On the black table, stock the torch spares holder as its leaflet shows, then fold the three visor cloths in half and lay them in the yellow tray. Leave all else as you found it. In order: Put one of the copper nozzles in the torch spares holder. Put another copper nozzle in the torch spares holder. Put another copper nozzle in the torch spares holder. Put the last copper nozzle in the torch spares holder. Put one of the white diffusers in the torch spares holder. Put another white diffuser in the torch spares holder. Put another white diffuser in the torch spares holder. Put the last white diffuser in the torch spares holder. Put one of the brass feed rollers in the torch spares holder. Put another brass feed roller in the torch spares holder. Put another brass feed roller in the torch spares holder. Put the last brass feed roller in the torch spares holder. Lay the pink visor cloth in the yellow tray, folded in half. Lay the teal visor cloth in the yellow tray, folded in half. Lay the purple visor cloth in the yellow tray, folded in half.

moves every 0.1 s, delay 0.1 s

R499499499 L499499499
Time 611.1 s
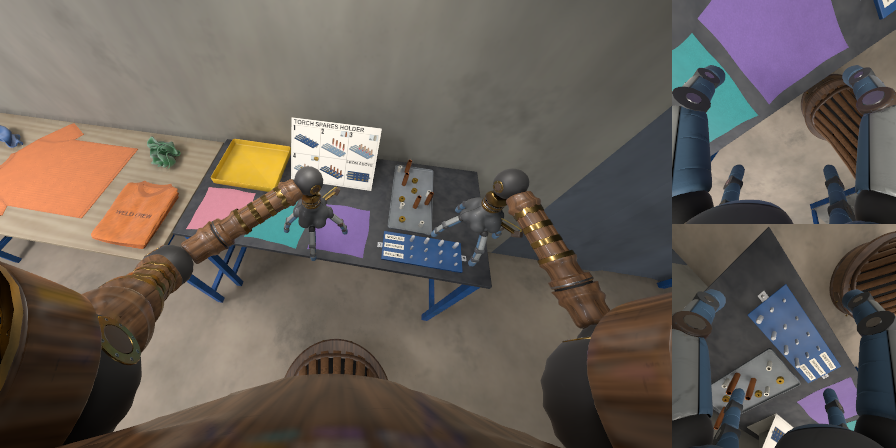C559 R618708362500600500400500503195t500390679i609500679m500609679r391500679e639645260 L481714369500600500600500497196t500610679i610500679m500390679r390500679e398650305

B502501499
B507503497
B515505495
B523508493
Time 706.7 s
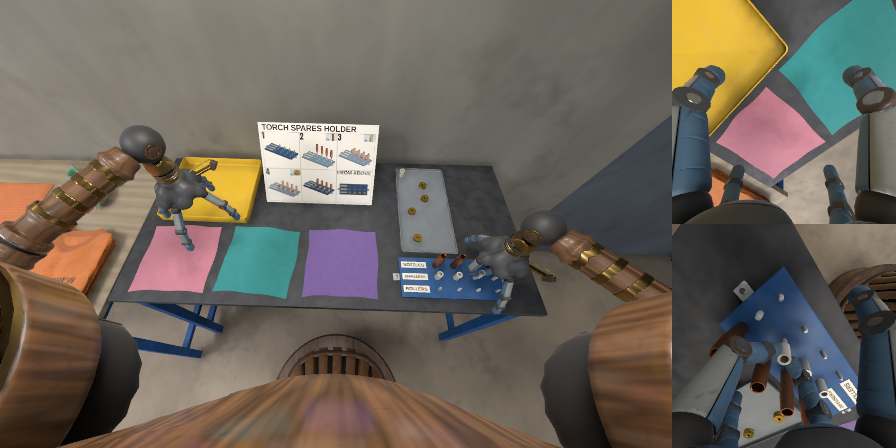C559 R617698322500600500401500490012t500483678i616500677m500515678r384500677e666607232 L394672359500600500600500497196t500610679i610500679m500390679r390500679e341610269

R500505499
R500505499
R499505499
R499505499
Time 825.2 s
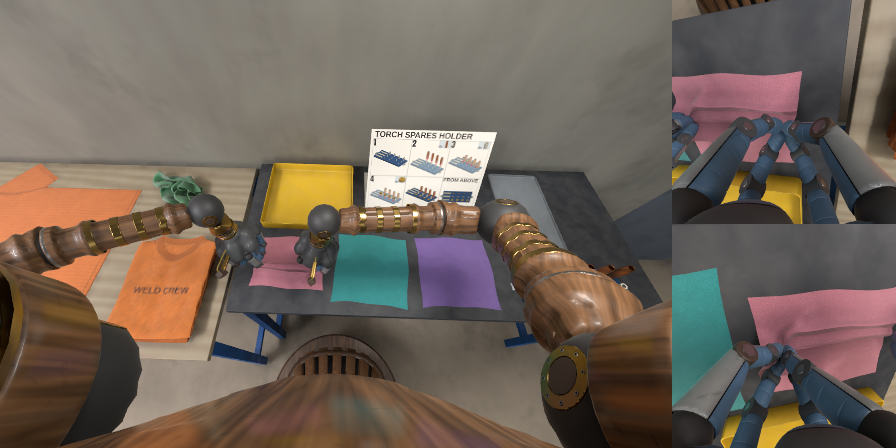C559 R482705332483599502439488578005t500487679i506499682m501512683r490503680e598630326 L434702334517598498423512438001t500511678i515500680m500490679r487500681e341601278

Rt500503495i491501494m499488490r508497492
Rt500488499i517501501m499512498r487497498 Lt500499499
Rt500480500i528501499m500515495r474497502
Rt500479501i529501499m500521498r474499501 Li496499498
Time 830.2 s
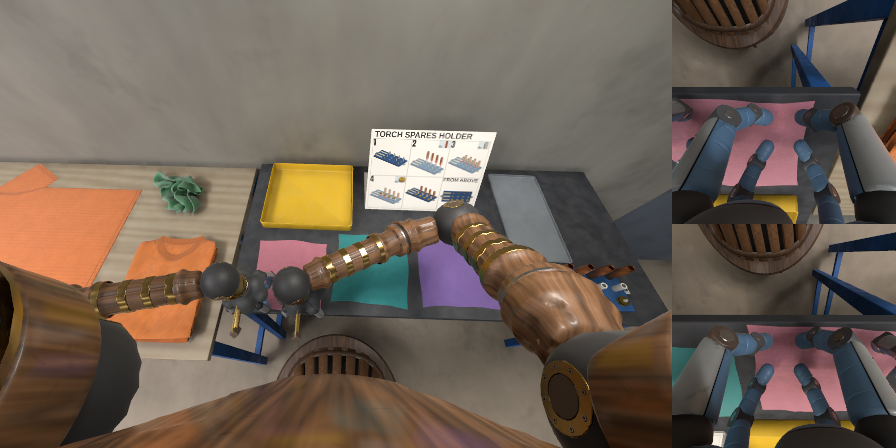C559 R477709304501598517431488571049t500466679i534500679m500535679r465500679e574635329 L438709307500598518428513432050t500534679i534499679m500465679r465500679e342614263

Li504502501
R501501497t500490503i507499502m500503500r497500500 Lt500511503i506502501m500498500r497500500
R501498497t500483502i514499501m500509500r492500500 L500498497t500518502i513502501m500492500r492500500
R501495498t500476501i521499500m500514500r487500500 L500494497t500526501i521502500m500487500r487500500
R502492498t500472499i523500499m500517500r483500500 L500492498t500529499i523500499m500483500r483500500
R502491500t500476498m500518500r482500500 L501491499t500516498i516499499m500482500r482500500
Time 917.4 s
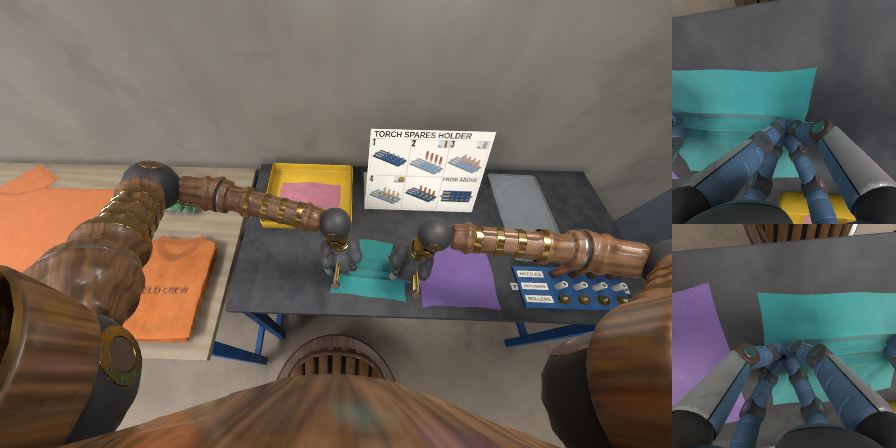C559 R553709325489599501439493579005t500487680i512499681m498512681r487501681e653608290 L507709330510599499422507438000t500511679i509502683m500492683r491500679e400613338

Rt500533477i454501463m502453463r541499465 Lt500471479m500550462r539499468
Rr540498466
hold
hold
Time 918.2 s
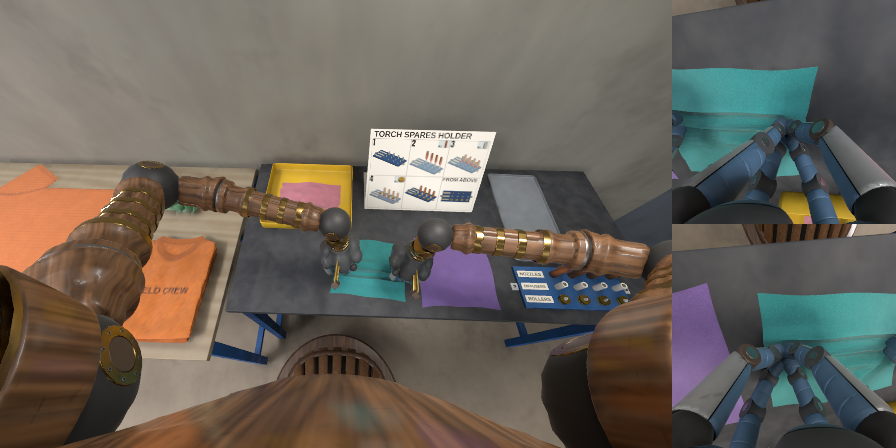C559 R552710324489599501439492579000t500490679i510499681m498510681r488502679e653609290 L507709330511599498422507438000t500512680i509503683m501494682r492502678e399613338

R501499500 L498499498t500486489i468497478m499530480r521498482
R500497500 L498495498t500510497i501497493m499497494r487498499
R500495499 L498492498t500520499i528496496m499470498r470498502
R499493498 L499492499t500521501i531496498m500466498r474498502
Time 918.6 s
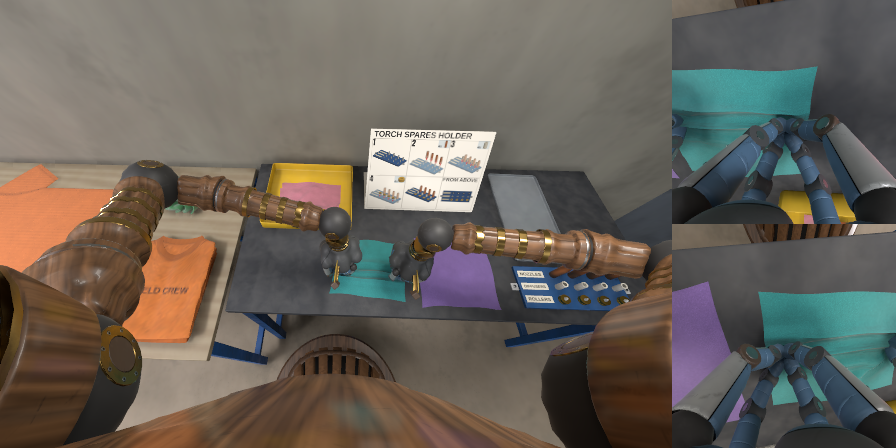C559 R553709324489599501439492579000t500490679i510499681m498510681r488502679e654608289 L507708329510599498422507438005t500516677i510504681m500492681r488502676e399613338

R499493499 L500494499500500499500t500519502i528498500m500470499r478499502
R499493499 L502497498m500486500
R499492499 L502498498500500499500i505500499
R499492499 L503498498500500498500i501500500
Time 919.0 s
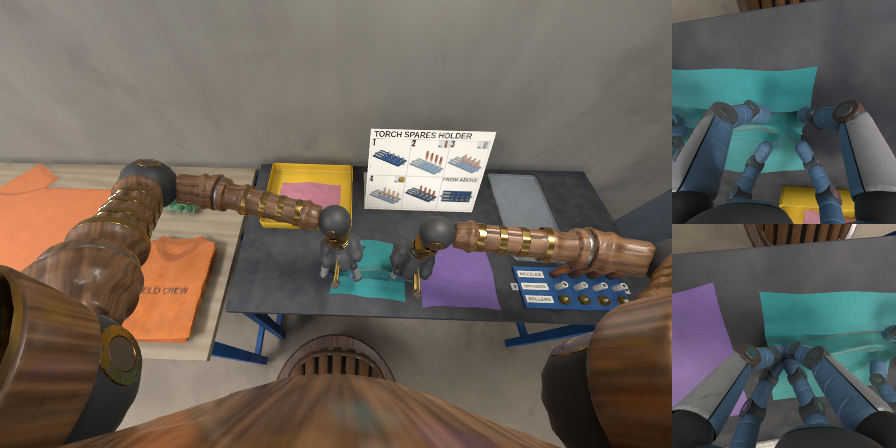C559 R553706324489599501439492579000t500490679i510499681m498510681r488502679e654607289 L508706329511599498422508438059t500539679i539500679m500461679r461500679e399612338

R499493499 L503497499e499498501
R499494499 L502497498500500498500e500497501
R499494499 L502497498500500498500e499499500
R499495499 L503497498500500498500
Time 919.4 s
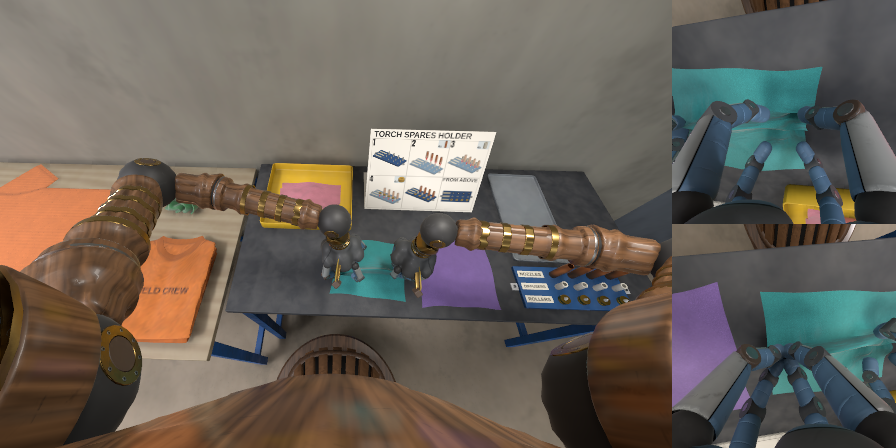C559 R553703324489599502439492579000t500490679i510499681m498510681r488502679e655606290 L509705329514599498422510438060t500540679i540500679m500460679r460500679e399611338

R499497499 L503497498500500498500
L503498498500500498500
L502498498
L501498499500500499500
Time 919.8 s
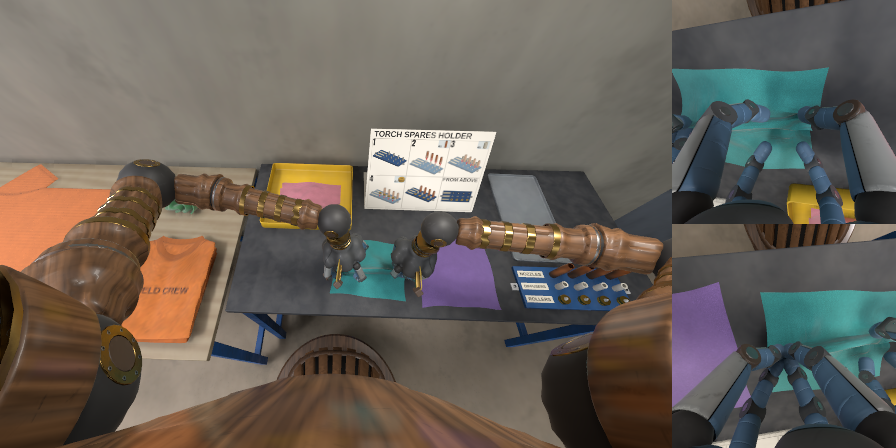C559 R553702324489599501439492579000t500490679i510499681m498510681r488502679e655605290 L511704328516599498423512438060t500540679i540500679m500460679r460500679e398612338

hold
hold
hold
L500501499500500499500t500506500i506500500m500494500r494500500
L501503498t500510500i510500500m500490500r490500500
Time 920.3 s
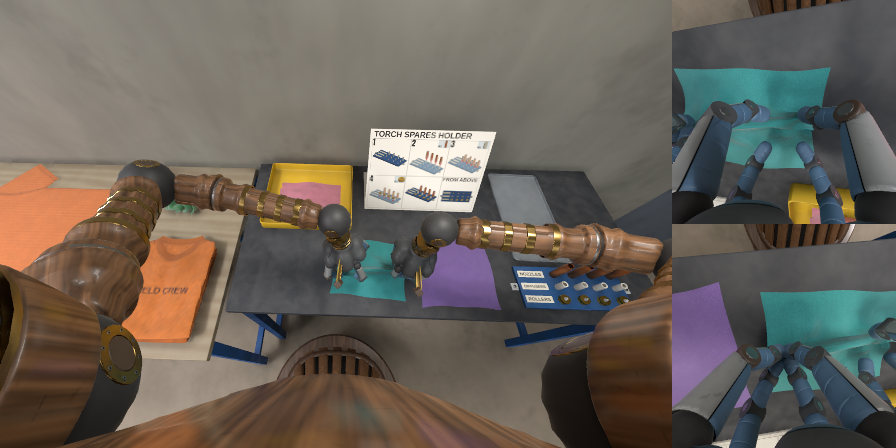C559 R553702324489599501439492579000t500490679i510499681m498510681r488502679e655605290 L512704328517598498423512438060t500540679i540500679m500460679r460500679e398612337

L501504498500500499500
L502504498500500498500
L502504498
L502504498500500499500
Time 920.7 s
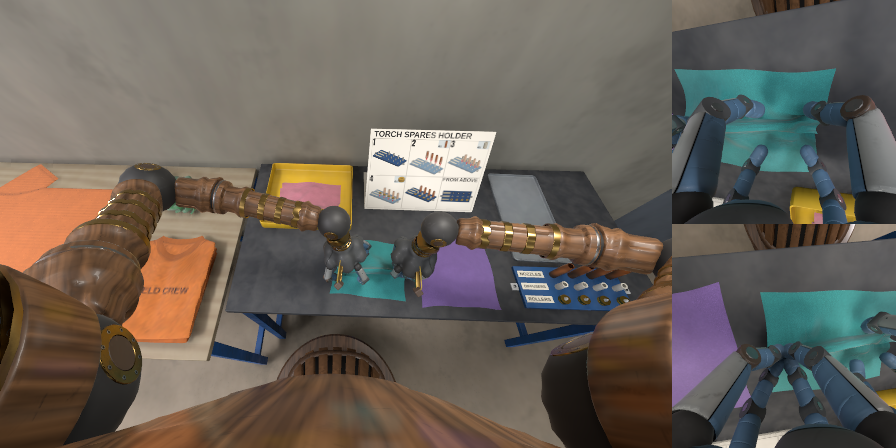C559 R553702324489599501439492579000t500490679i510499681m498510681r488502679e655605290 L513705328519598498423514438079t500549679i549500679m500451679r451500679e398614336

L502504498500500499500
L501503498
L500503499500500499500
L500502499
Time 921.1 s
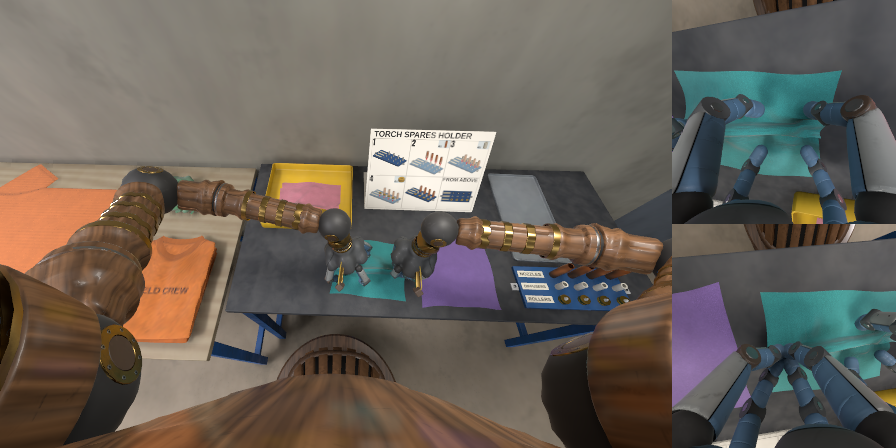C559 R553702324489599501439492579000t500490679i510499681m498510681r488502679e655605290 L514707328520598497423514438080t500549679i549500679m500450679r450500679e398615336

L499502499
L499502499
hold
hold
Lt500507500i506500500m500495500r494500500
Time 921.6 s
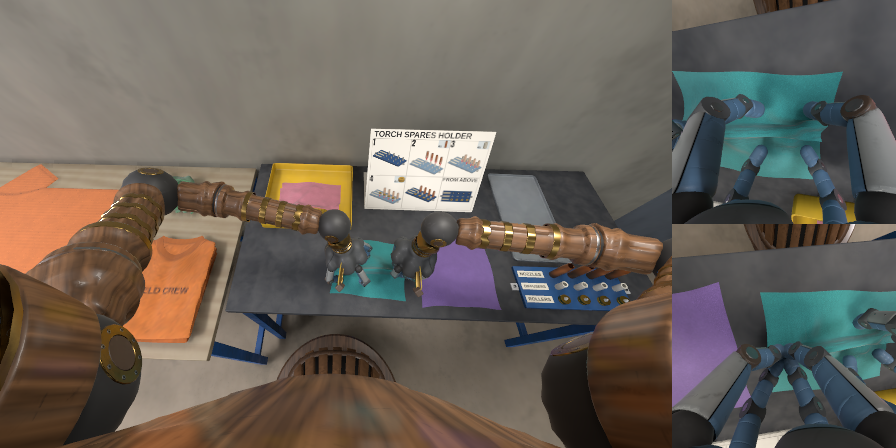C559 R553702324489599501439492579000t500490679i510499681m498510681r488502679e655605290 L514708328520598497423514438079t500549679i549500679m500450679r450500679e398616335

L501500499t500514500i511500500m500489500r487500500
L502500499t500522500i516500500m500484500r479500500
L501500499t500522500i513500500m500487500r478500500
L501501499t500518500r480500500
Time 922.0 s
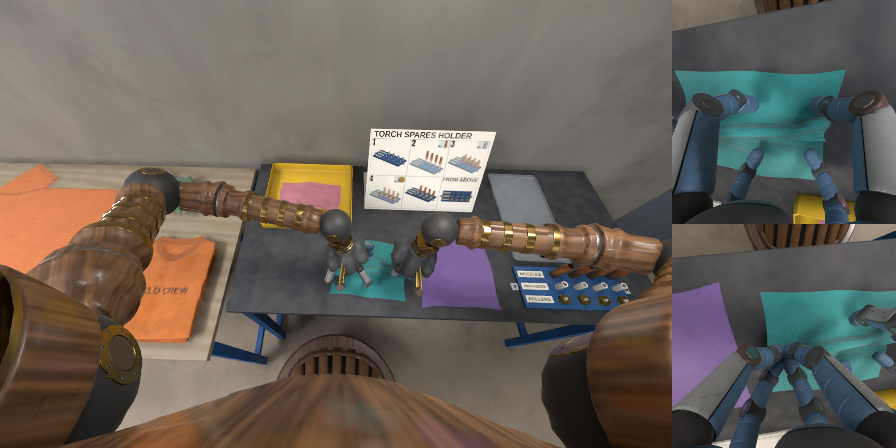C559 R553702324489599501439492579000t500490679i510499681m498510681r488502679e655605290 L515708328520598497423514438110t500566678i564500679m500436679r436500678e399616336

L501501499t500513500r485500500
L500501498t500508500r488500500
L500501498t500495500i491500498m500509498r507500500
L501501498t500480499i476500495m500524495r526500497
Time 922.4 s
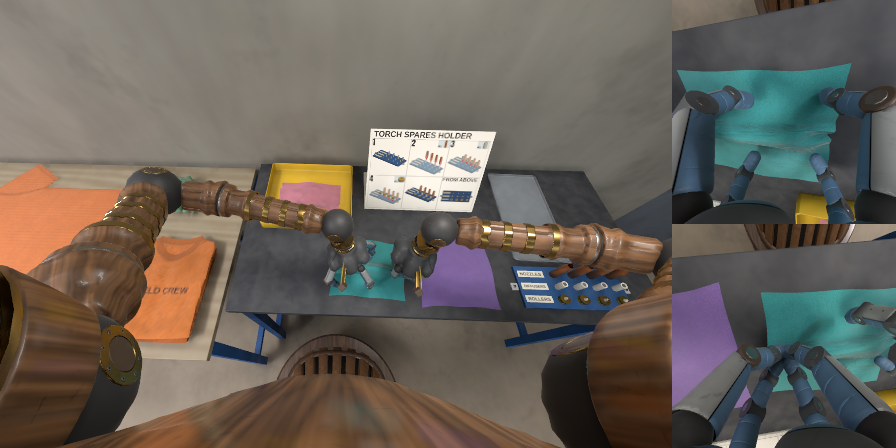C559 R553702324489599501439492579000t500490679i510499681m498510681r488502679e655605290 L515708328520598498423514438122t500576678i567500679m500434679r428500678e400616336

Lt500468495i462500489m500538489r542500491
L502500499t500469493i464500488m500536488r541500488
L502499499t500505502i517500504m500483504r488500503
L501499498t500522505i535500509m500465509r468500508
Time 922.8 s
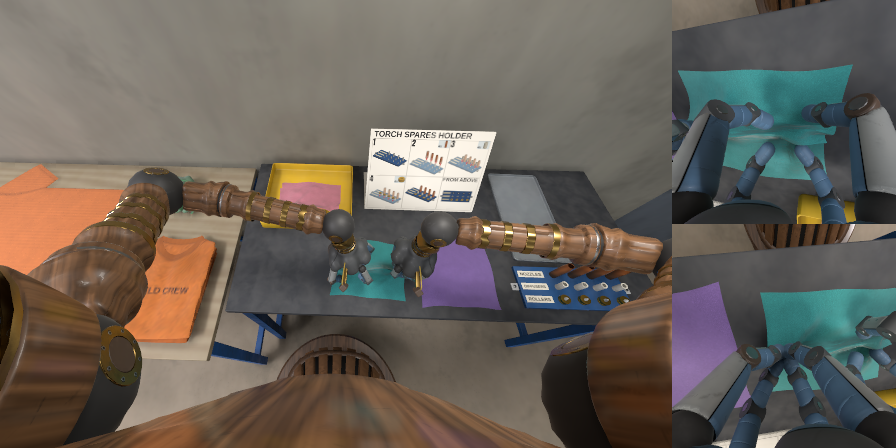C559 R553702324489599501439492579000t500490679i510499681m498510681r488502679e655605290 L517708328520598497423514438052t500543673i529500669m500471669r468500669e401617336

hold
hold
Lt500505500
Lr495500500
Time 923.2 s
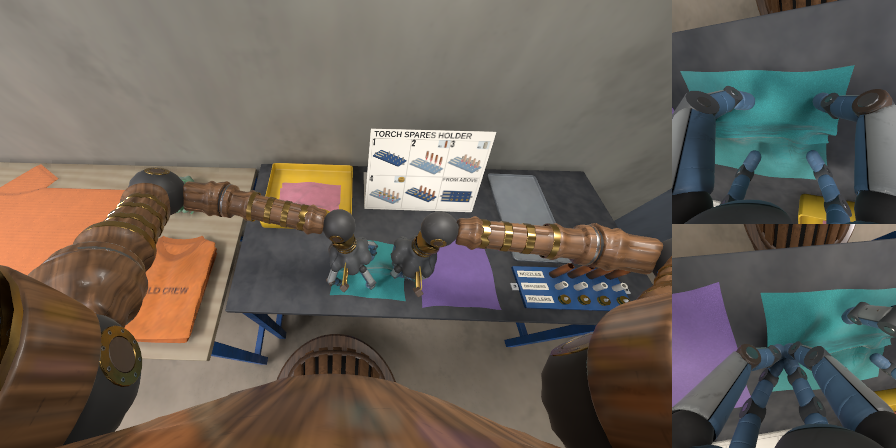C559 R553702324489599501439492579000t500490679i510499681m498510681r488502679e655605290 L517708327520598497423514438113t500566679i567500679m500434679r436500678e401617336

Lr495500501
Lt500502501
Lr495500501
hold
hold
Lr495500500
hold
hold
Lr495501501
Lt500501500
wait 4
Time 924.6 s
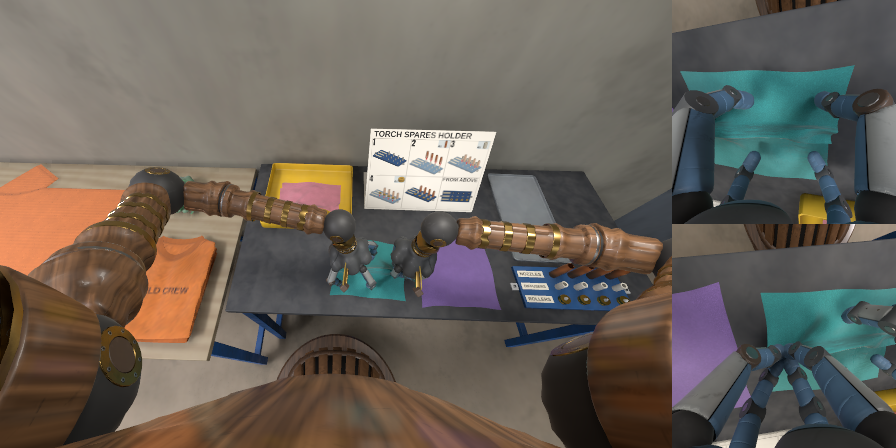C559 R553702324489599501439492579000t500490679i510499681m498510681r488502679e655605290 L517707327520598498423514438115t500568679i567500679m500433679r433500679e401617336

hold
hold
hold
hold
hold
hold
Lt500500499
hold
hold
hold
Lt500500501
hold
hold
hold
Lr496501500
hold
Lt500499500
hold
hold
hold
hold
hold
hold
hold
Lt500499499
hold
Lr496501501
Lt500501500
Lt500501501
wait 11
Lt500500499
hold
hold
hold
Lt500500501
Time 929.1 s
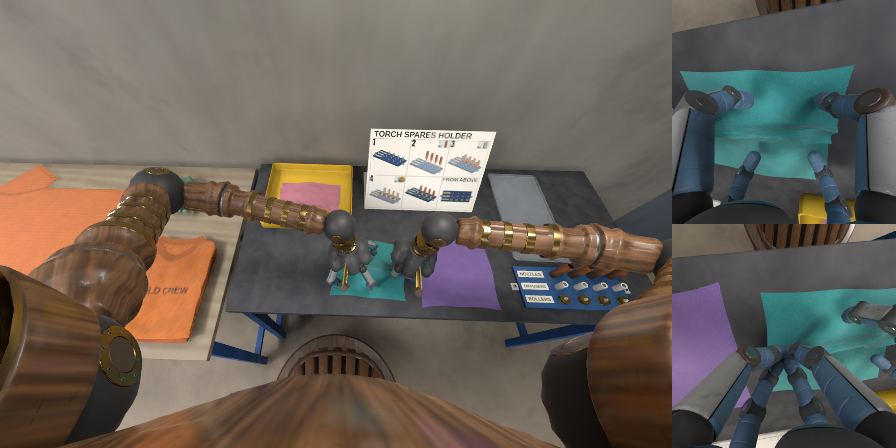C559 R553702324489599501439492579000t500490679i510500681m498510681r488502679e655605290 L517707327520598498423515438115t500567679i567500679m500433679r433500679e401617336

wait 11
Lt500500499r497501500
hold
hold
hold
Lt500500501
hold
hold
hold
hold
hold
hold
hold
hold
hold
hold
Lr496502501
hold
hold
Lt500500499
hold
hold
R499497499 L497491499499500498500r497501501
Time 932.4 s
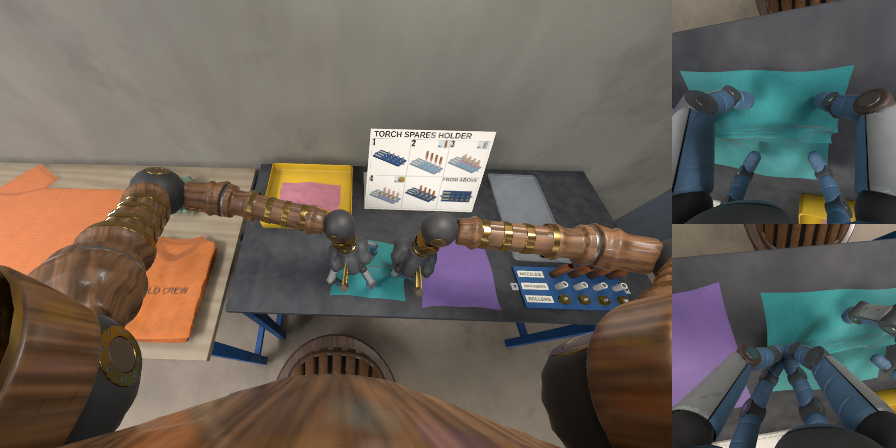C559 R553702324489599501439492579000t500490679i510500681m498510681r488502679e655605290 L517707327520598498423515438114t500567678i567500679m500433679r433500679e401617336

R499495500 L496480499499500497500t500500501e489489501
R498492500 L494473500500500496500r501499500
R498490500 L493472500500500496500r503499499
R499487500e499491507 L491478500499500496500
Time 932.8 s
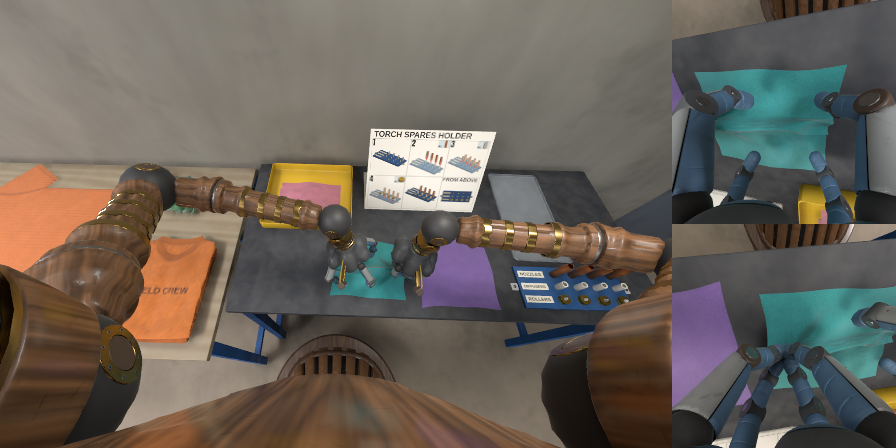C559 R552700324489599501439492579000t500490679i510500681m498510681r488502679e655604290 L516700327524597498423517438114t500567679i567500679m500433679r430501680e397613336

R499486500 L489486501499500495500
R498485500 L487490502499500494500
R497485501 L485491501499499494500
R497484501 L483492502499499494500
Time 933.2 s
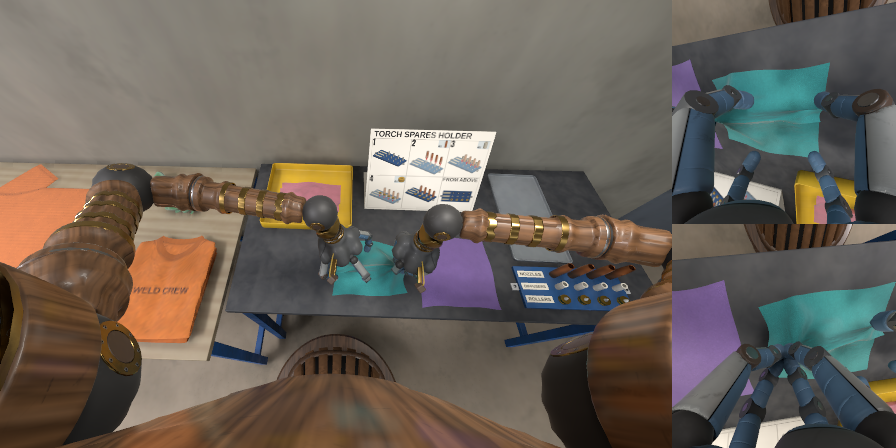C559 R552694325489599502439492579000t500490679i510500681m498510681r488502679e656600292 L512693328531595497425522438114t500567679i567500679m500433679r433500679e387610332

R496483502500500499500 L481493503499499494500
R494481503500499499500 L480493503499499493500
R493480505500499498500 L479494504499499493500e469492478
R493479506499499498500 L479495504499499493500e471491478
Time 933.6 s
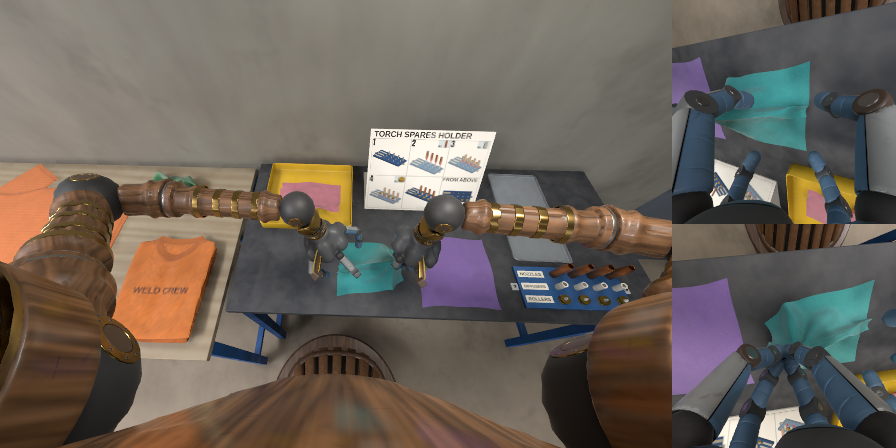C559 R551687326490599502438492578000t500490679i509499681m498510681r489502679e655597295 L504690329540592496428528436114t500567679i567500679m500433679r433500679e374609323

R493478507499498498500 L480496504499499493500
R493478507500498498500 L481496504499499492500
R492478507500498498500 L482496505500499492500
R492478507 L483496504500499493500
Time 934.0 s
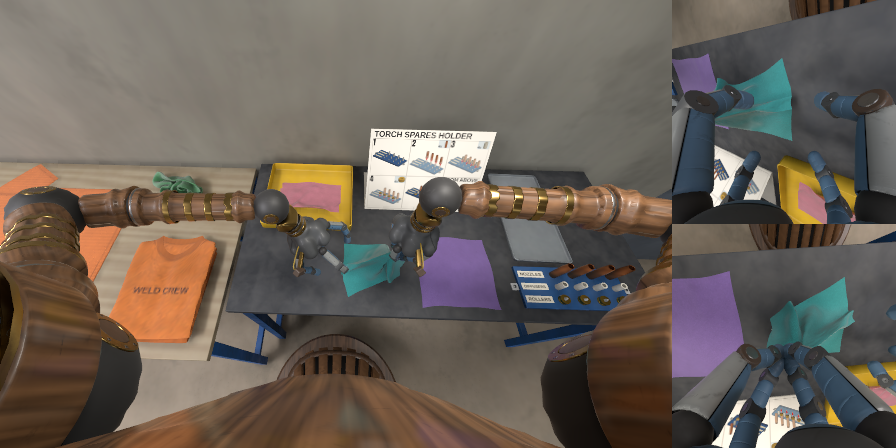C559 R548678329493600501436495577000t500490679i509499681m498510681r489502679e652592302 L496688332550587496433535435114t500567679i567500679m500433679r433500679e362606312

R492478507500499499500 L485497504499499493500
R492479507500499499500e491485517 L487497505499499493500
R491479508500499499500 L487497506499499493500
R490477509500499499500 L487497507499499492500
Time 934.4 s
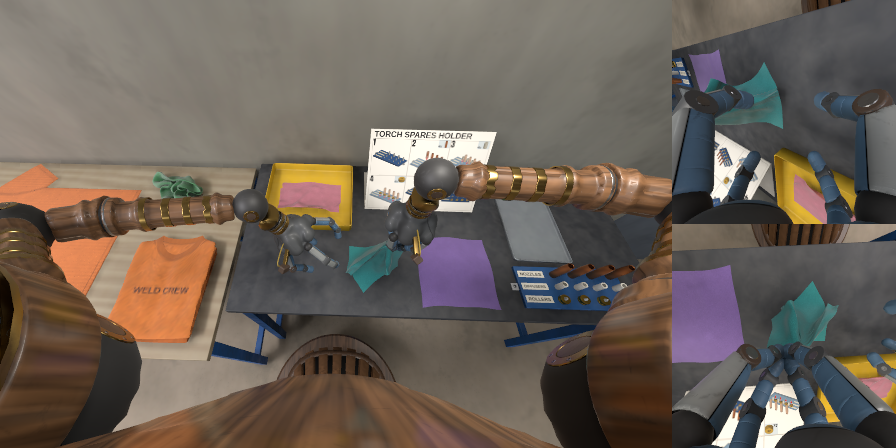C559 R545668333495600500435496576000t500490679i509499681m498510681r489502679e649586309 L490686334559581496438542433114t500567679i567500679m500433679r433500679e353604303

R490476509500499499500 L487497507499500492500
R489476509500499499500 L487497507500500492500e489501481
R488475510500499499500 L487497508500499491500e491505479
R488475511500499499500 L487498508500499490500
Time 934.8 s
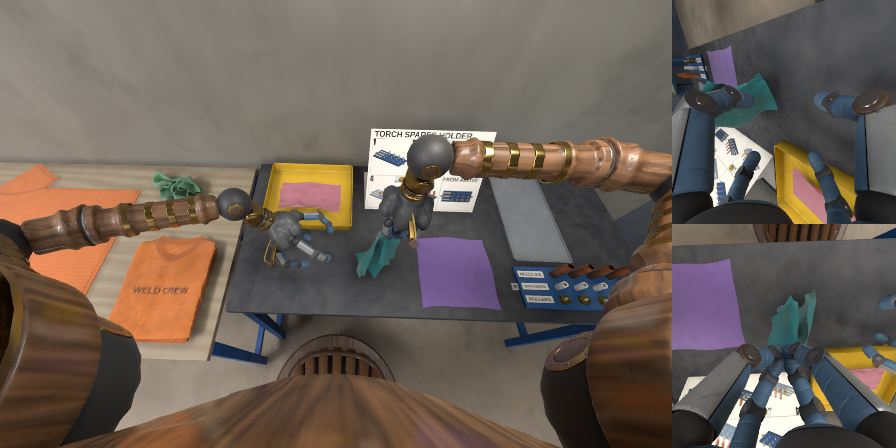C559 R540658337496600500434497575000t500490679i509499681m498510681r489502679e645580316 L485684338568573496444548433114t500567679i567500679m500433679r433500679e348604294

R488475512500499499500 L488498509500499491500
R488476511500499499500 L489498509499499491500
R488476511500499499500 L490498508499499491500
R488478510e485485514 L490499507500499492500
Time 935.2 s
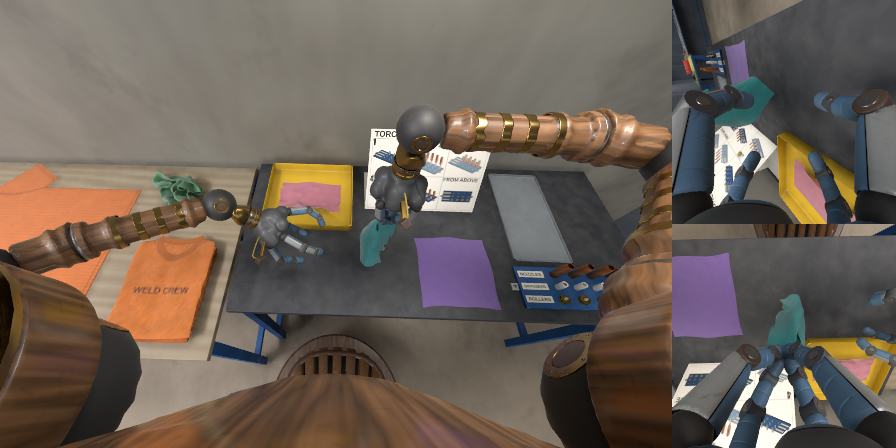C559 R534646343499600500433499574000t500490679i509499681m499510681r489502679e637572325 L479683342579561496454556431114t500567679i567500679m500433679r433500679e346612280

R490479509500499499500 L491498507500499493500
R492481508 L492498507499499493500
R492483507 L493499506499499494500
R493486506500499500500 L495499505500500495500
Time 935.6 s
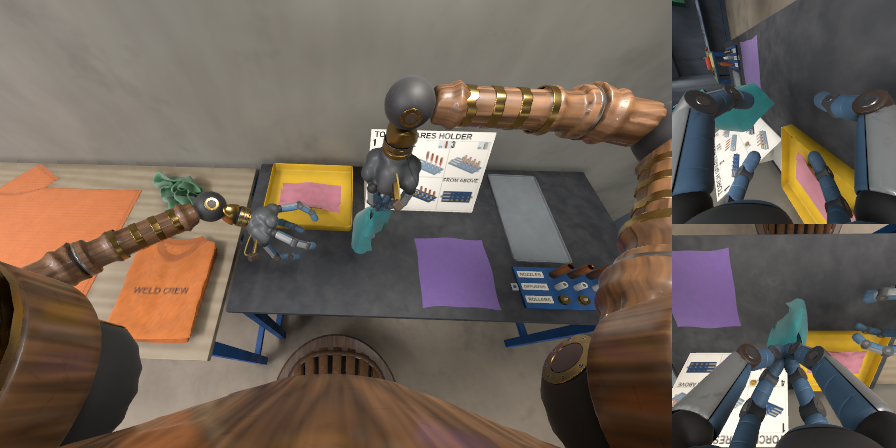C559 R530638347500600500432500573000t500490679i509499681m499510681r489502679e633568329 L475683345585553497460560430114t500567679i567500679m500433679r433500679e347619273

R495488505 L496499504500500496500
R497492503 L498499502500499497500
R498495501 L499499501
R500498500501500500500 L500499500500500499500
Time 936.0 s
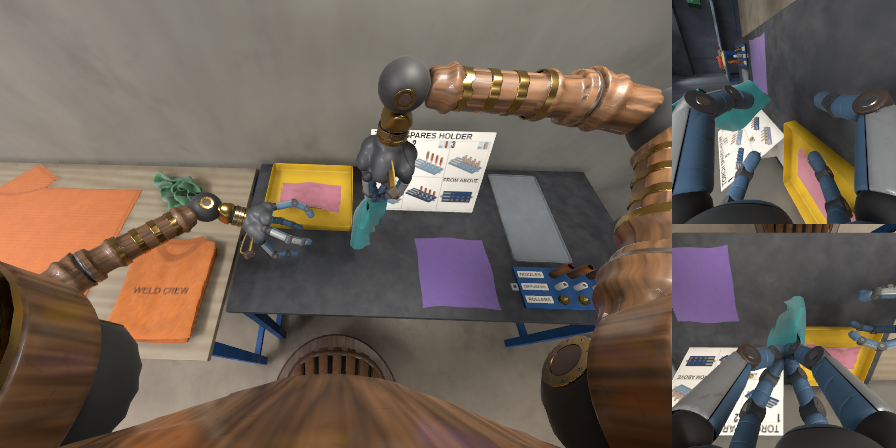C559 R527633350500600500431500573000t500490679i509499681m499510681r489502679e630565331 L473682348588547498465562430114t500567679i567500679m500433679r433500679e349624269

R501499499
L501500498
hold
hold
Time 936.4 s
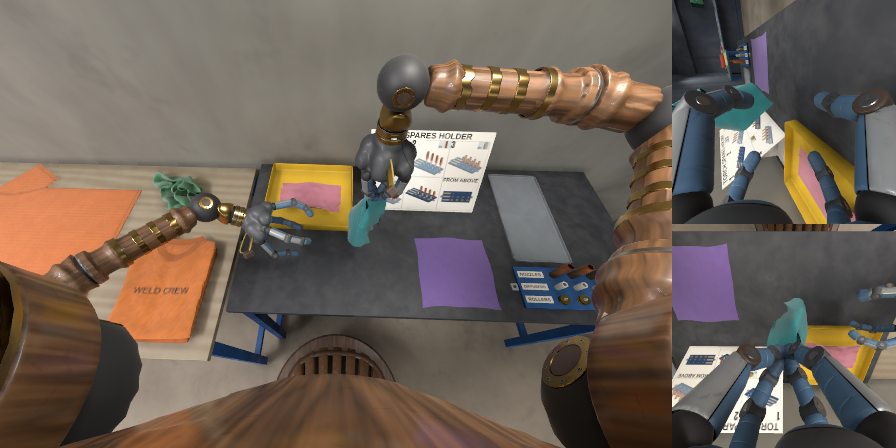C559 R527633350500600500431500573000t500490679i509499681m499510681r489502679e630565331 L473682348589546497465562430114t500567679i567500679m500433679r433500679e349624269

hold
R502500499 L502499499
R503500499 Le499498506
hold
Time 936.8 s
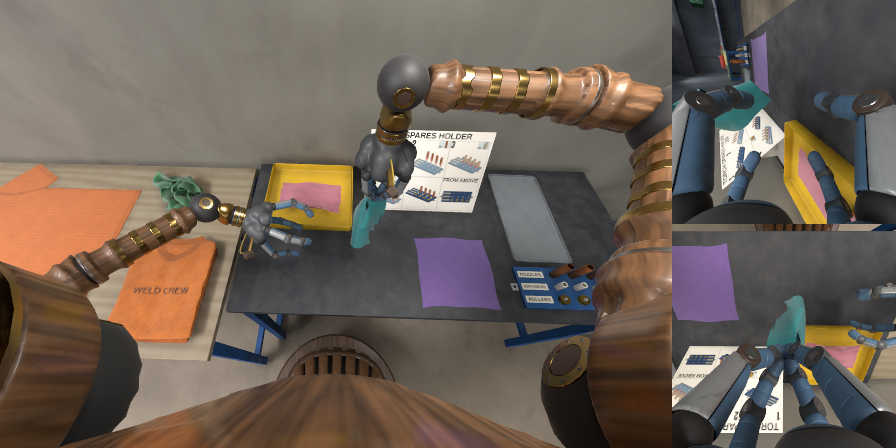C559 R527633350500600500431500573000t500490679i509499681m499510681r489502679e630565331 L473682348589546497465562430114t500567679i567500679m500433679r433500679e349624269

L501500499
hold
hold
L501499499
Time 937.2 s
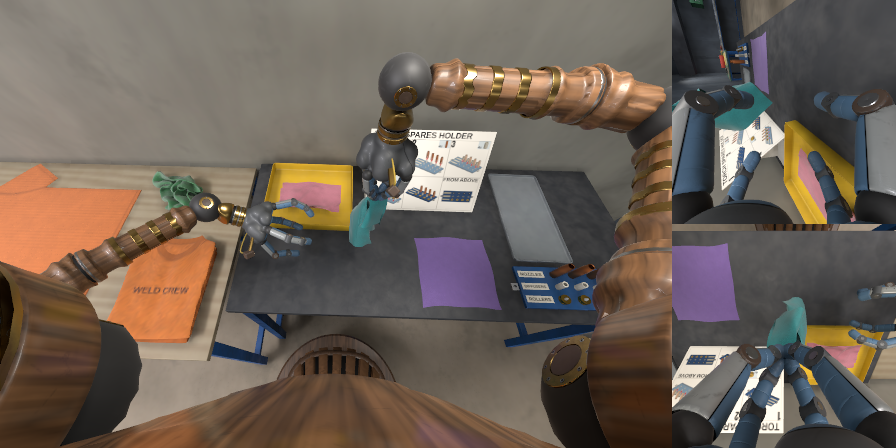C559 R528632350500600500431500573000t500490679i509499681m499510681r489502679e630565331 L473682348588547497465562430114t500567679i567500679m500433679r433500679e349623270

hold
hold
hold
R501499498
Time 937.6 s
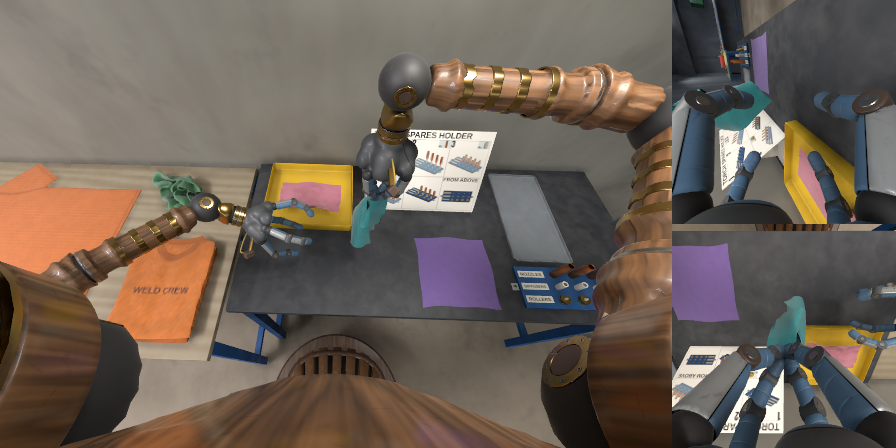C559 R528632350500600500431500573000t500490679i509499681m499510681r489502679e630565331 L473682348588546497465562430114t500567679i567500679m500433679r433500679e349623270

hold
hold
hold
hold
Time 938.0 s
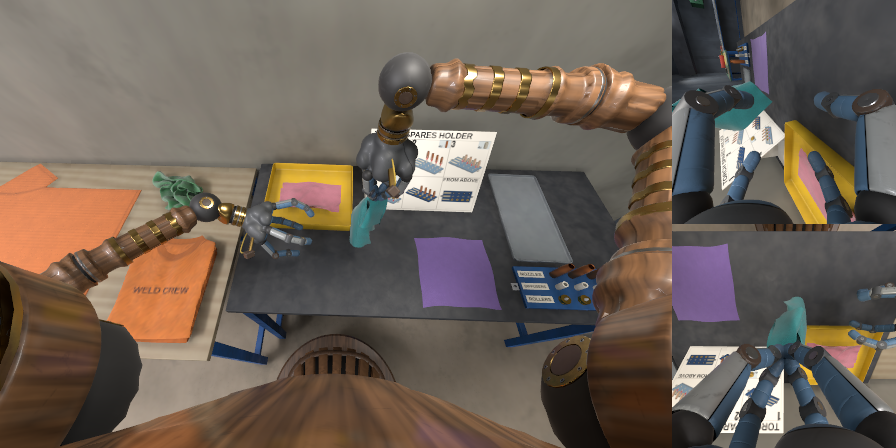C559 R528632350500600500431500573000t500490679i509499681m499510681r489502679e630565331 L473682348588546497465562430114t500567679i567500679m500433679r433500679e349623270

hold
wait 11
R501500499500502500500 Lt500497500i497500500m500503500r503500500
R501500500500505500500e498498501 L502499499500499500500t500491500i492500500m500508500r508500500
R501499501500509500500e498497501 L503498500500498500500t500488500i488500500m500512500r512500500
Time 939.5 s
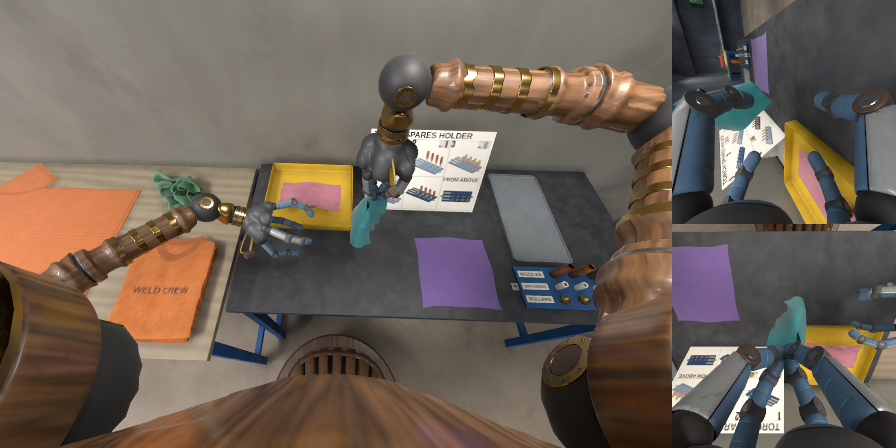C559 R528632350500600500433500574000t500490679i509499681m499510681r489502679e630564331 L473682348589546498465562430112t500566679i566500679m500435679r434500679e349623270

R501499501500512500500 L503498500501498500500t500487500i488500500m500512500r512500500
R501500502500515500500 L504498500501497500500t500487500i488500500m500512500r512500500
R501500503500517500500 L505498501500496500500t500487500i488500500m500512500r512500500
R501500503500518500500 L506497501500495500500t500487500i488500500m500512500r512500500
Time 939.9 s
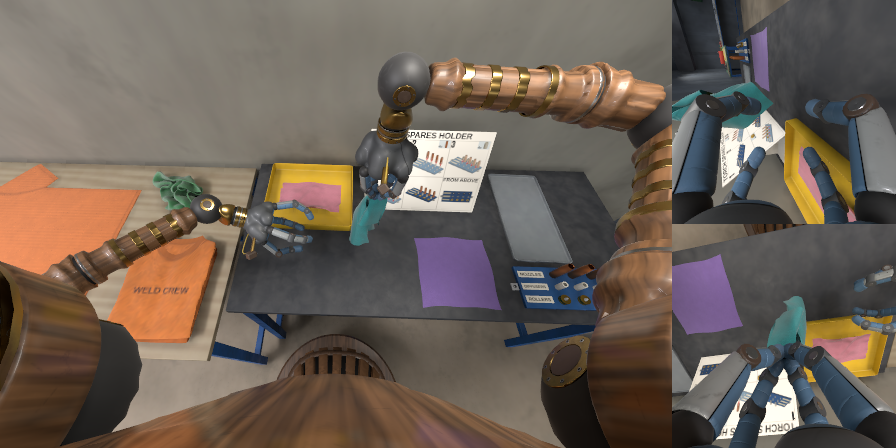C559 R528633351500600500446500584000t500490679i509499680m499510681r489501679e630564331 L475682348589546501468563429085t500551679i553500679m500447679r446500679e349623269

R501500504501518500500e501497500 L507497501501494499500t500494500i488500500m500512500r512500500
R501500505501518501500r540499467 L507497501501494499500t500495500i495500500m500506500r505500500
R501499505500518500500 L508497501500494499500i495500500m500505500r505500500
R502499506500518500500 L508497503500493500500t500495498i496500498m500504498r504500498
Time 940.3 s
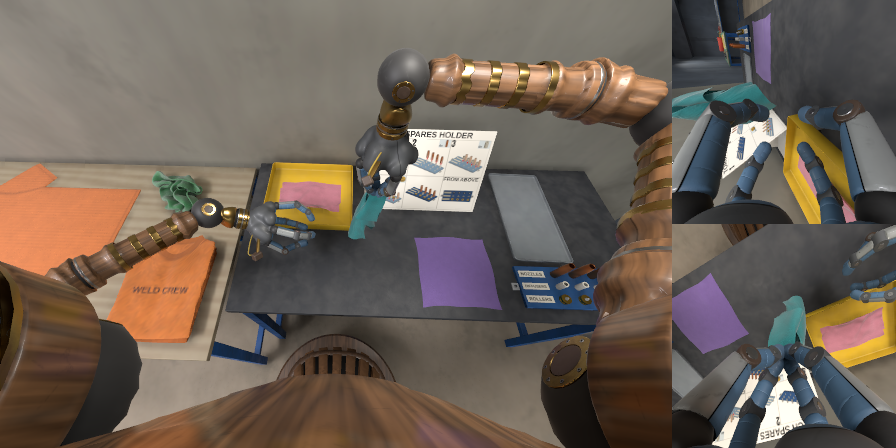C559 R528632354500600500471500596000t500490679i509500680m498510681r488501679e630563331 L477680350589545508474563427060t500540679i540500679m500460679r459500679e348623267

R502500507500518500500 L509497503501493500500t500490496i487500495m500513495r513500495
R501501507500518500500 L509497502501492499500t500499500i499500500m500501500r502500500
R501501507501518500500 L510497502500492499500t500503502
R501500507501519500500e499499501 L510496503500491499500e499492507
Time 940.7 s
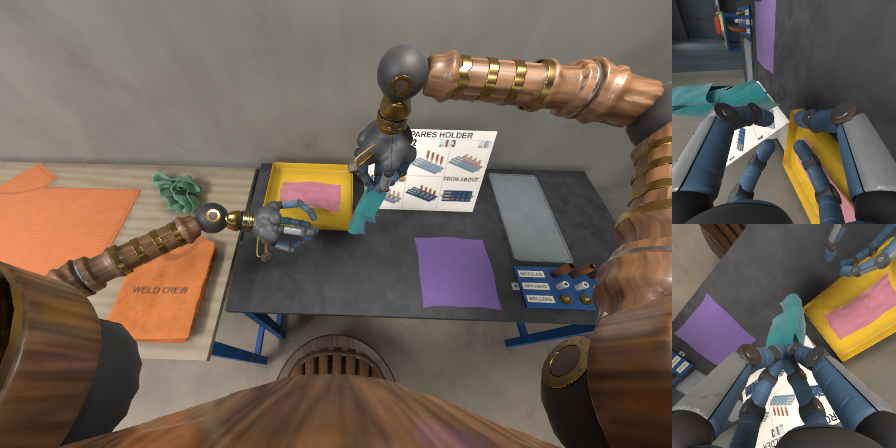C559 R528632357500600500502500600000t500490679i509500680m498510681r488501679e629564332 L481679352587544519484564425047t500533678i534500677m500467677r466500677e348622267

R501500507500519501500e498498501 L510496503501491499500m500497501e498489510
R501500507500518501500 L510496503501491499500t500501500e498490512
R501500508501518500500 L510496503501491499500e499493512
R501500509501518500500 L511495502501492499500e504507501
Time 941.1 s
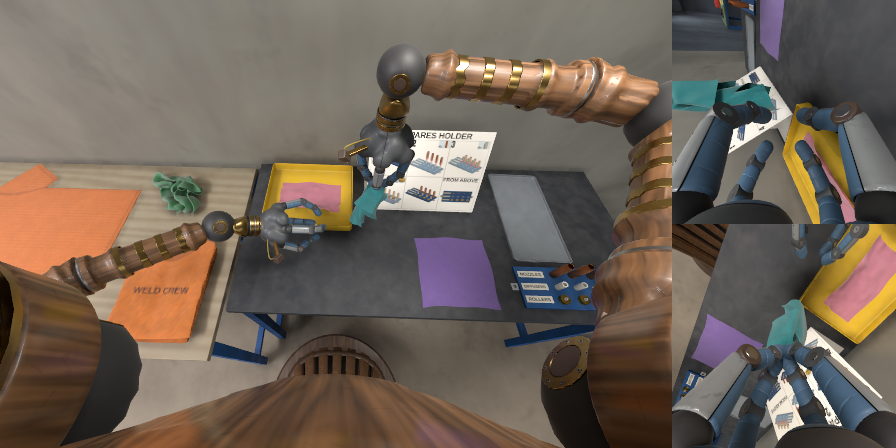C559 R528633361500600500527500596000t500490679i509500680m497510681r488500679e628564332 L485679354585543530494564424054t500537679i537500679m500463679r464500679e347620270

R501500508500518500500 L512495502500491499500e511525486
R501500507500518500500 L512496502500491499500e520541472
R501500507501518500500 L511496503501491499500e528549463
R501500507501518500500 L511496503501491499500e532549463
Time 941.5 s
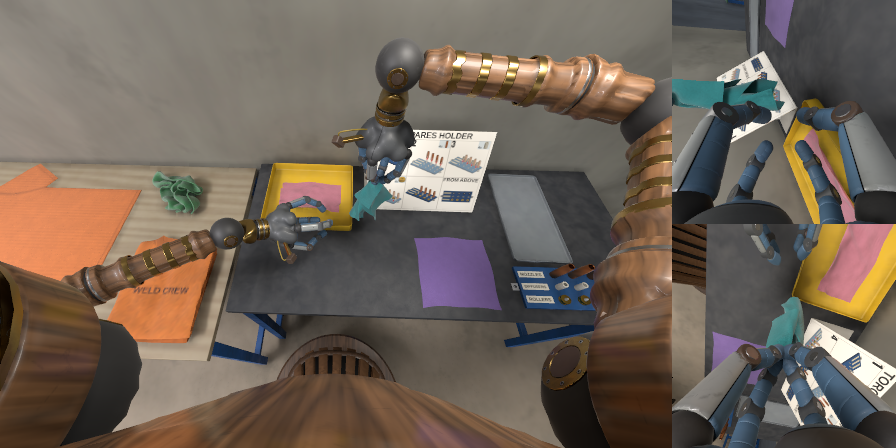C559 R528634365500600500552500585000t500491679i509501680m497509681r488500679e627564333 L489677356581542540505565424055t500537679i537500679m500463679r464500679e351629264

R501500508500519501500 L511496504501491499500e534543469
R502500509500519501500 L510497504500491500500e532536475
R502500508501518500500 L510496504500491500500e530530480
R501500507501518500500 L510496503500492499500e528526484
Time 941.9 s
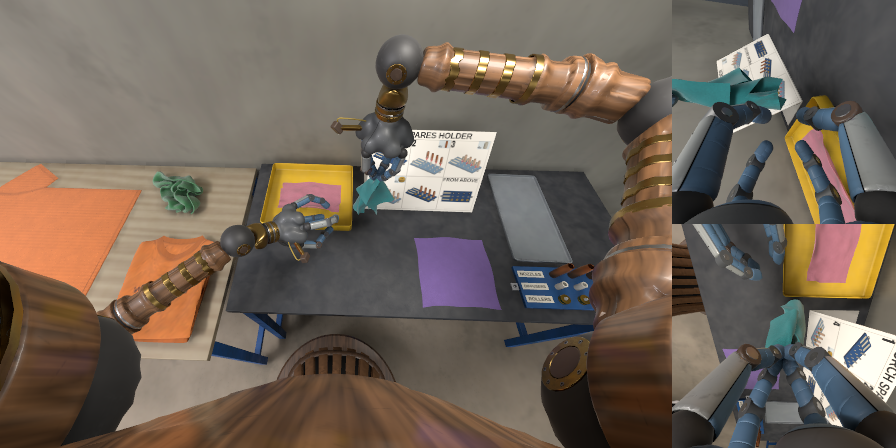C559 R528634369500600500574500567000t500491679i509501680m497509681r488499679e626564334 L493675359576540551516565426055t500537679i537500679m500463679r464500679e365647250

R500500506500518500500 L510496503501492499500e527522487
R500500506500518500500 L509497502501493500500e525519489
R500500505500518500500 L508497502500493500500e523516491
R500500505500519500500 L508497502500494499500e520514494
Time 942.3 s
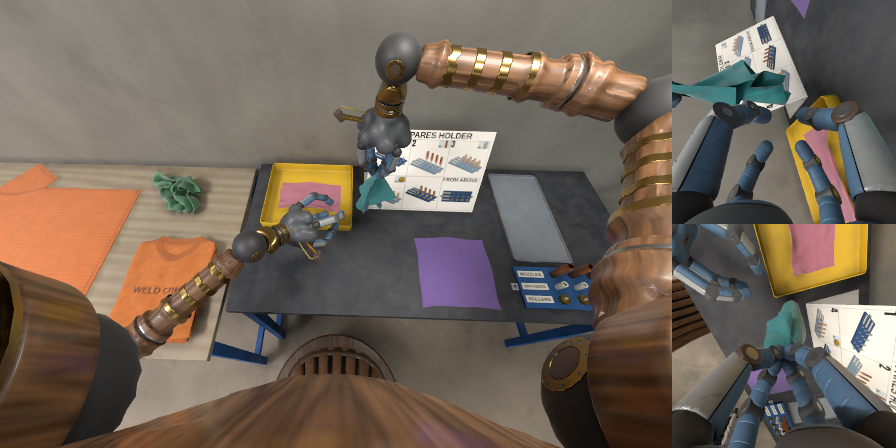C559 R528634373500600500591500541000t500491679i509501680m496509681r488499679e625564334 L497674361569539561526566429055t500537679i537500679m500463679r464500679e378658243

R500500504501519500500 L507497502501494499500e518512496
R501500504501518500500 L506498501500495500500e515509498
R501499503500517500500 L505497501500496500500e512507499
R500499502500516500500 L505498500500496500500e509505501
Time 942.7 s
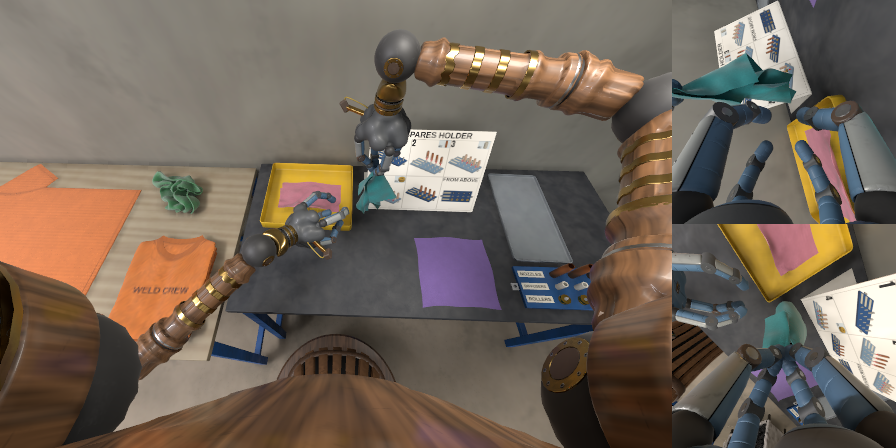C559 R528635375500600500599500517000t500491679i509502680m496509681r488499679e625564335 L500673362565538566532565431055t500537679i537500679m500463679r464500679e383661241

R500500502500513500500 L504498500500497499500e506504503
R500500501500510500500 L503498500e502501504
R500499500500507500500 L501499499501499500500e499500505
L500500499e499499504
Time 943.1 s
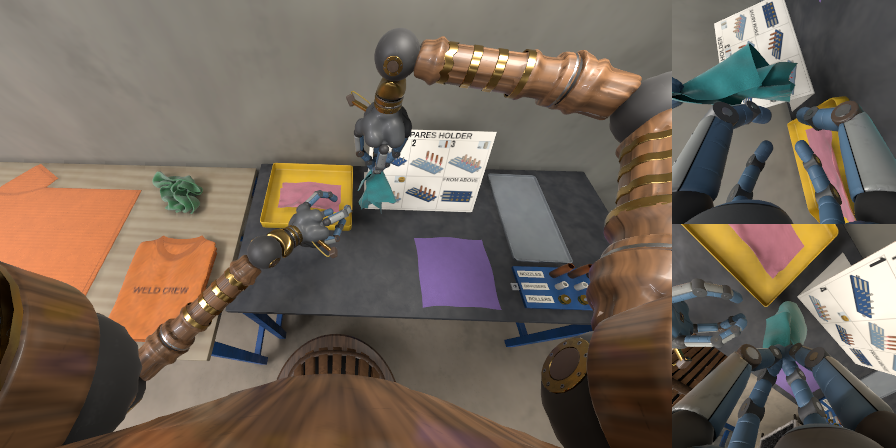C559 R528635376500600500600500496000t500491679i509502680m496509681r488499679e624564335 L502672363562537569535565433055t500537679i537500679m500463679r464500679e385662241

hold
hold
hold
hold
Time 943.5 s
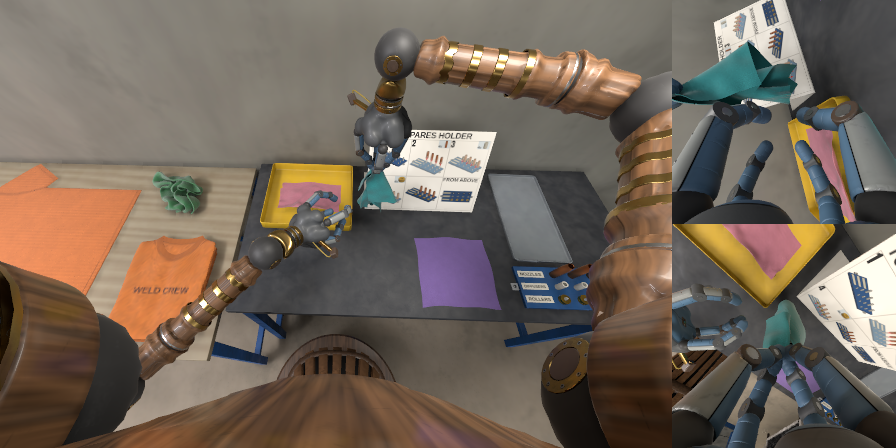C559 R528635376500600500600500494000t500491679i509502680m496509681r488499679e624564335 L502673363562537569535566433055t500537679i537500679m500463679r464500679e385662242

L500499499
hold
R500499498500501500500
hold
